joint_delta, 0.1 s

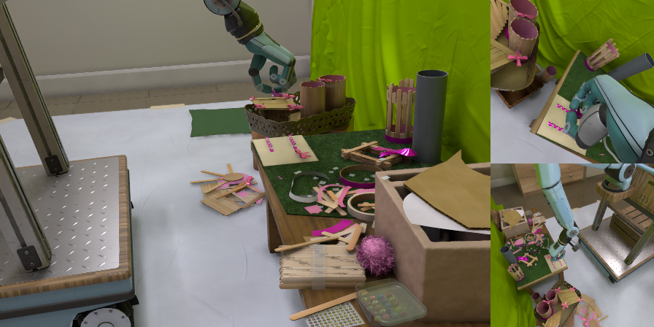R joints 0 62 12 132 19 -48 -10, 704 18 101, -10 1 -100, 99 -8 -10, 0, tips 18 37 106, 19 55 107, 7 44 64, -10 41 58, -22 41 52. Torso joints 323. Camera 429 -1150 458, 16 91 -39, 98 -20 -5

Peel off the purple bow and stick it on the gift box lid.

R420500524458620504492500t501503498i500497499m500500500r500500500l501500500 T501
